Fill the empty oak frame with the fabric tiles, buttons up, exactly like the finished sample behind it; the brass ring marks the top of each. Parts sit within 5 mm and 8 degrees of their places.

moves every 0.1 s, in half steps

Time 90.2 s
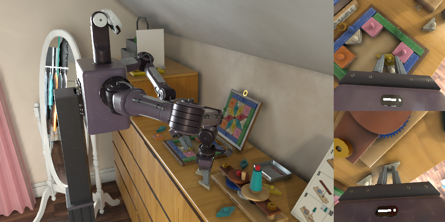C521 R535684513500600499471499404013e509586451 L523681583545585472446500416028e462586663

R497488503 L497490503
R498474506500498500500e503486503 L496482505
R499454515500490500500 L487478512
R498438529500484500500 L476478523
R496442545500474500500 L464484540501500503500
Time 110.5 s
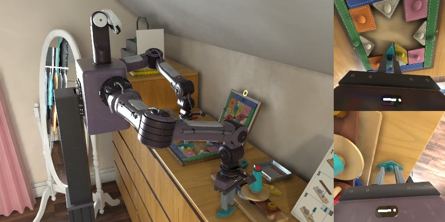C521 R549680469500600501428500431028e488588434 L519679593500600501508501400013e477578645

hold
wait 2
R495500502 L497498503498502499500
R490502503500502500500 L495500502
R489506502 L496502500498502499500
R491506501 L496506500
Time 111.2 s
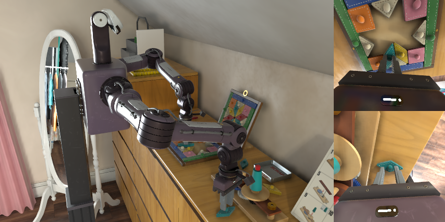C521 R548682469500600501427500431028e487588434 L519679592501600500507500400013e476578646

R494506500 L497508501
R496508500 L498508499
R497508501 L496508499
R497506503 L496508499
R495504502 L496506499
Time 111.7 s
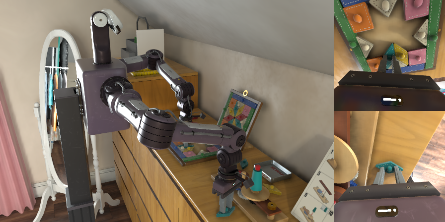C521 R547684469500600501427500431028e488588434 L519682592501600500507500400013e477580645

L496504500
hold
R497498501
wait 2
R497498501498500499472 L497498501500500500510
L497498501500500500508
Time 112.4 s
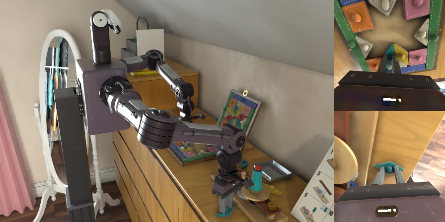C521 R547684469500600500427500431028e488588434 L518682592501600500507500400013e477580645

hold
hold
hold
hold
hold
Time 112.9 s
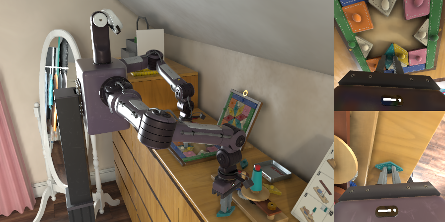C521 R547684469500600500427500431013e488588434 L518682592500600500507500400021e477580645

R495488502 L497488501
R494474504 L497476501
R490458516500496500500 L495462507
R483448530500492500500 L494452517499500497500
R472460547500488500500 L492464533500502496500
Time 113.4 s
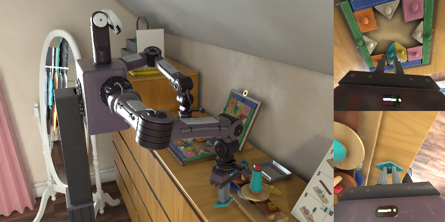C521 R545675473500600500430500428013e486588433 L518674594502600499507499400021e475576648

R466480564500482500500 L490484552500502496500e473480533
R461494582499478502500 L491496571500504494500
R458498597501474503500e545480523 L496498586502504490500e476496523
R457500610502470501500e558474534 L503500597500504487500e445498556
R460500615500468500500 L507498607499506485500
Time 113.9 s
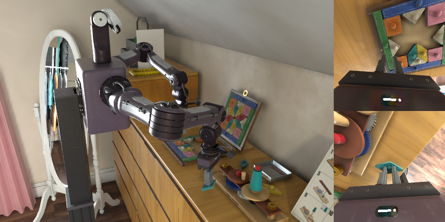C521 R534675499500600500450500413013e495584439 L518673617511599500503500400021e463572661

R463498617500468500500 L516498606499506485500
R467498618502468501500 L530496598499506485500
R474500618502468501500 L541500590501506485500
R482500619502468501500e580480606 L553498581501506485500
R488500619502468501500 L565498573499506485500
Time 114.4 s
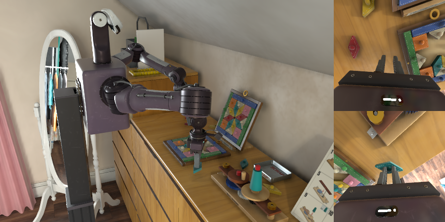C521 R527674529500600500476499403013e517578461 L527673640523597499497500400021e450574671

R494498619502468501500 L576498564499506485500
R498498621500468500500 L586498555499506485500
R503498620500468500500e535494624 L596494546499506485500e545512472
R508500612503470499500e522494615 L596496535499506487500e555512461
R513500598503474499500 L594496524500504487500e558524458
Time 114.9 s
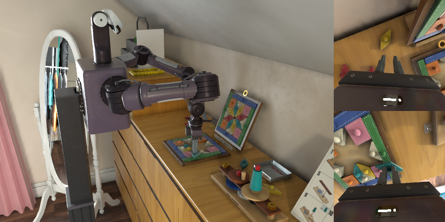C521 R528675562499600499506499400013e528576494 L552673656535593496491499400021e458577666

R513502581502478501500 L581502513500502489500e554532458
R510506565500482500500 L564510505499502491500e551530455
R509512546501488498500 L545516500500502494500e541530464
R505514527501492498500 L527520497501502496500e532532471
R501512513 L511518498e523524479
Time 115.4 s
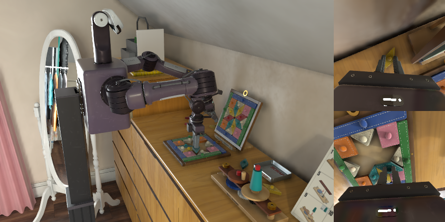C521 R531678580499600499522499402013e527578512 L569677659541591495488500401021e468584657

R499508502 L501512496501500498500
R499504497 L497504497
L495502496
hold
hold
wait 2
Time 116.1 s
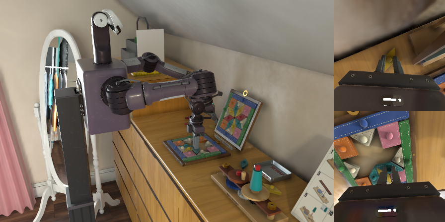C521 R531679580500600499522499402013e527579513 L569678660542591495488500401021e469586657

hold
R498498495 L496496494
R498498493 L496496492
hold
hold
hold
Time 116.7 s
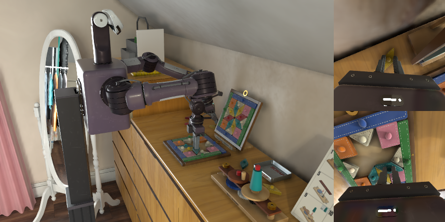C521 R531679579500600499522499402013e528579512 L569678659542591495489500401021e469585657

hold
L496494499
L496488499498502499500
L499486497496510500500
L499488497492516504500
L498492499490524505500
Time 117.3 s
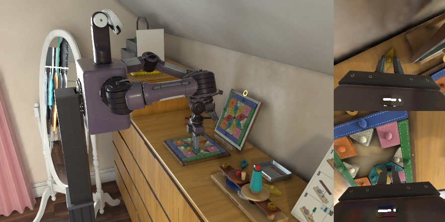C521 R531679579500600499522499402013e528579512 L569676659541591489482496402021e469585656

L498498499489530507500
L498502499489530507500
L498504499490528505500
L496506499492520504500
L494506493497512503500
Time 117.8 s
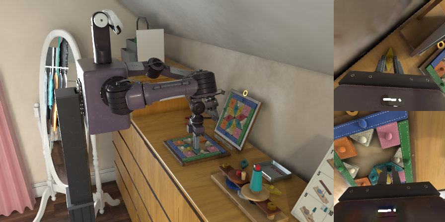C521 R531679579500600499522499402013e528579512 L570678660531591471458485410021e477593646

L492504493
L491502495
L492500499
hold
hold
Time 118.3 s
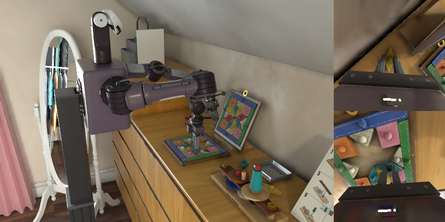C521 R531679579500600499522499402013e528579512 L570679660529591470456485411021e478595643

hold
hold
hold
L489496496
L487496495
hold
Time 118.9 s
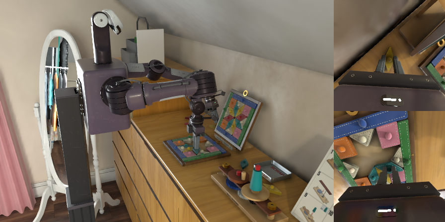C521 R531679579500600499522499402013e528579512 L570679660529591470456485411021e477594645

hold
hold
L492492493
L491486495501498498500
L492484497503490497500
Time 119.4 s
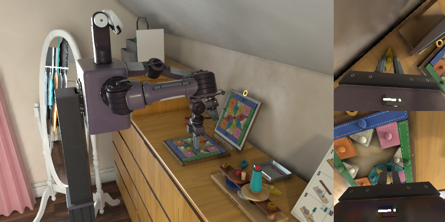C521 R531679579500600499522499402013e528579512 L570677659530591470457485411021e476592646

L491488497506482496500
L491490495508476495500
L491496495511470493500
L491500495513470494500
L493502495512472496500
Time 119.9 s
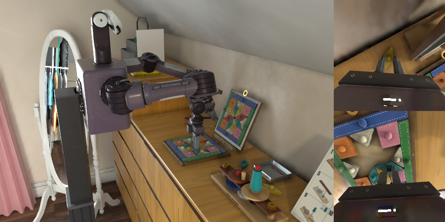C521 R531679580500600499522499402013e528579512 L568676659541591489481496402021e469586657

L495504496508480496500
L497506497505490498500
L497506497503496499500
L495504496
hold
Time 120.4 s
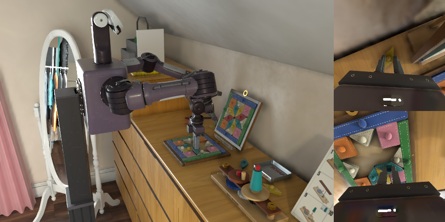C521 R531679579500600499522499402013e528579512 L568678659542590495488500401021e467586658

L496498499
hold
hold
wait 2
L499498497
L503498499
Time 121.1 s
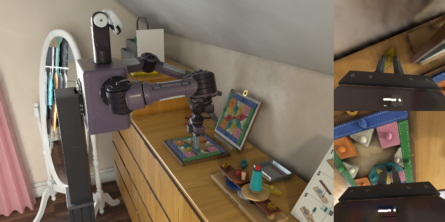C521 R531679579500600499522499402013e528579512 L568678659542590495488500401021e467586658

hold
hold
hold
hold
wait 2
L499500497500498500507
